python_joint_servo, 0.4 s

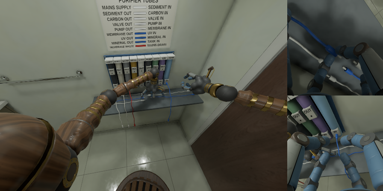R joints 63 94 -100 125 24 -30 -129, 777 -140 1160, 78 51 -37, -9 -49 -87, 39, tips 0 -29 179, 30 0 179, 0 30 178, -30 0 179. L joints 22 65 -71 69 60 -97 64, 820 118 886, 0 0 -100, -92 -40 0, 8, tips 0 14 177, 120 0 176, 0 -13 177, -116 0 177. Torso joints 338. Base. Head 15 44. Camera 118 20 1586, 69 19 -70, 26 -97 0
right.servo_j([1.095, 1.647, -1.737, 2.173, 0.411, -0.515, -2.250])
right.gripper.move(0.039)
right.move_thumb(0.000, -0.029, 0.179)
right.move_index(0.030, 0.000, 0.179)
right.move_middle(0.000, 0.030, 0.178)
right.move_ring(-0.030, 0.000, 0.179)
left.servo_j([0.385, 1.142, -1.239, 1.200, 1.041, -1.693, 1.117])
left.gripper.move(0.008)
left.move_thumb(0.000, 0.014, 0.177)
left.move_index(0.120, 0.000, 0.176)
left.move_middle(0.000, -0.013, 0.177)
left.move_ring(-0.116, 0.000, 0.177)
torso.move(0.338)
base.move(0.000, 0.000, 0.000)
head.move(0.263, 0.766)

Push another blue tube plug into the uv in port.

right.gripper.move(0.040)
right.move_index(0.030, 0.000, 0.178)
right.move_middle(0.000, 0.030, 0.179)
left.servo_j([0.411, 1.152, -1.217, 1.292, 1.050, -1.743, 1.142])
left.gripper.move(0.000)
left.move_thumb(0.000, -0.004, 0.166)
left.move_index(0.117, 0.000, 0.177)
left.move_middle(0.000, 0.012, 0.160)
left.move_ring(-0.115, 0.000, 0.177)
head.move(0.261, 0.767)
